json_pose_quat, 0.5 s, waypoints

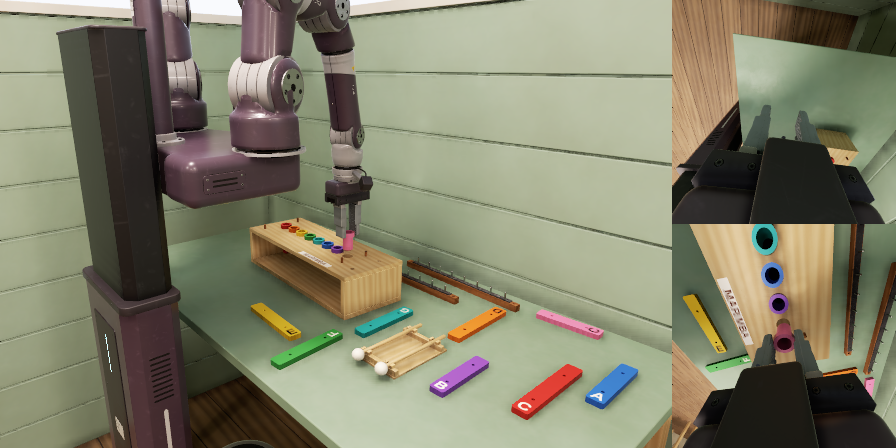R 328 -95 928, 1 0 -100, 100 -6 1, 29. L 141 446 1015, 0 0 -100, 100 -6 0, 37. Base. Camera -427 -946 1298, 62 73 -30, 76 -65 0
{"right": {"position": [0.328, -0.095, 0.928], "rotation": [0.005, 0.728, 0.685, 0.003], "gripper": 0.029}, "left": {"position": [0.141, 0.446, 1.015], "rotation": [0.001, -0.730, -0.684, 0.000], "gripper": 0.037}, "base": [0.000, 0.000, 0.000]}

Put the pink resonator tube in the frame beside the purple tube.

{"right": {"position": [0.327, -0.094, 0.917], "rotation": [0.002, 0.729, 0.685, 0.006], "gripper": 0.019}, "left": {"position": [0.141, 0.445, 1.015], "rotation": [0.002, -0.730, -0.684, 0.000]}}
